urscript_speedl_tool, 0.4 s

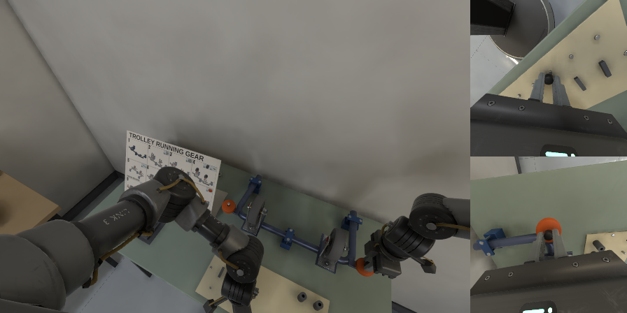R 412 712 214, 0 100 1, -33 1 -95, 17. L 11 801 132, 1 100 0, -18 0 98, 17. Base. Camera 816, 0 73 69, 100 0 0

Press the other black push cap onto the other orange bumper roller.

speedl(in_tool([0.000, 0.000, 0.011, 0.00, 0.00, 0.00]), a=5) # right
rq_move(254) # right
speedl(in_tool([-0.006, 0.036, -0.095, 0.01, 0.00, 0.08]), a=5) # left
rq_move(255) # left
set_base([0.000, 0.000, 0.000])
